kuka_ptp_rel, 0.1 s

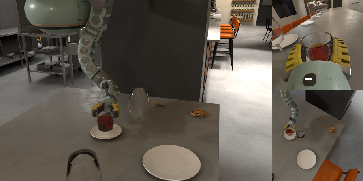R joints -2 -9 14 19 -68 -24 -52, 382 -329 91, 24 -97 -7, -97 -24 0, 64. Torso joints 964. Camera 796 -1224 565, -28 89 -35, 96 30 0

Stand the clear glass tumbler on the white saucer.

PTP_REL {A1 -0.48, A2 0.19, A3 -0.23, A4 -0.30, A5 -0.40, A6 0.00, A7 0.56}
GRIP(53.6)
